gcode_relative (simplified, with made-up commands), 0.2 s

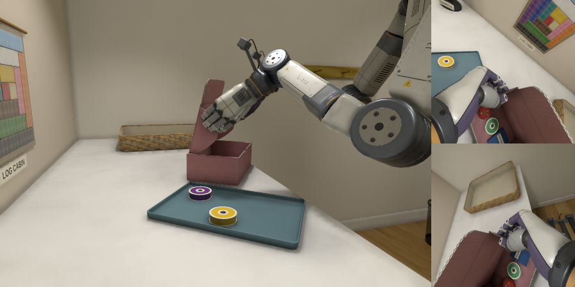R 618 -103 189, 66 55 -51, 43 -83 -35, 2, tips 13 40 124, 21 55 125, 4 60 127, -13 60 122, -28 62 109. L 590 103 188, 78 -37 -51, -19 -91 37, 3, tips 13 -40 123, 21 -56 125, 4 -60 126, -13 -61 122, -27 -60 109. Base. Camera 277 780 265, 39 -90 -20, -92 -40 1

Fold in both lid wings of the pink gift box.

T1 G91 G1 X-14.3 Y-2.4 Z-10.4 A0.4 B-2.0 C1.1 S0.0
T1 M100 (middle) -0.2 -1.4 -0.6
T2 G91 G1 X-14.4 Y-1.9 Z-9.9 A0.6 B-1.4 C-0.8 S0.0
T2 M100 (thumb) 0.9 -0.5 0.0
T2 M100 (middle) 0.8 1.2 0.3
T2 M100 (ring) -0.7 2.1 0.3
T2 M100 (little) -0.2 1.4 -0.1
